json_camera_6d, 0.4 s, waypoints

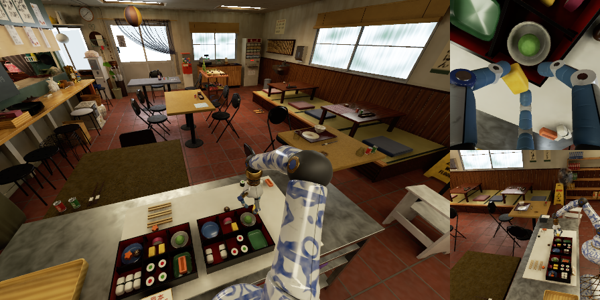R 134 278 834, 5 89 46, -26 -43 86, 43, tips 0 -30 146, 24 14 145, -26 16 146. Base. Camera 1597, 0 -84 -55
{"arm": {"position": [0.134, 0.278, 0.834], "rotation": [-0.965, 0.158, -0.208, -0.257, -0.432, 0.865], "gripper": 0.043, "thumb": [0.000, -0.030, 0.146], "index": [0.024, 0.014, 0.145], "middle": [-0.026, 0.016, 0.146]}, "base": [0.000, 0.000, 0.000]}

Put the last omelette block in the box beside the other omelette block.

{"arm": {"position": [0.031, 0.308, 0.791], "rotation": [-0.733, 0.284, -0.618, -0.674, -0.175, 0.718], "gripper": 0.028, "thumb": [0.000, -0.028, 0.146], "index": [0.024, 0.014, 0.145], "middle": [-0.024, 0.012, 0.145]}, "base": [0.000, 0.000, 0.000]}
